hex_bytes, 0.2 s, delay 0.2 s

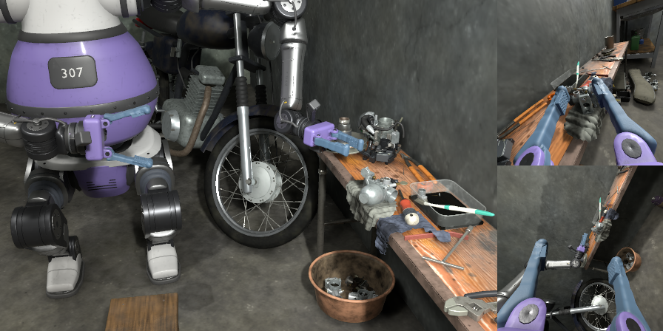R -223 395 1011, 99 6 14, -5 99 -10, 100. L 239 504 1190, 66 4 -75, -75 -5 -66, 40. Camera 615, -1 42 91, 100 3 0

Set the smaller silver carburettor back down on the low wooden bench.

8008008008008008000048137F97FB8008008009A2
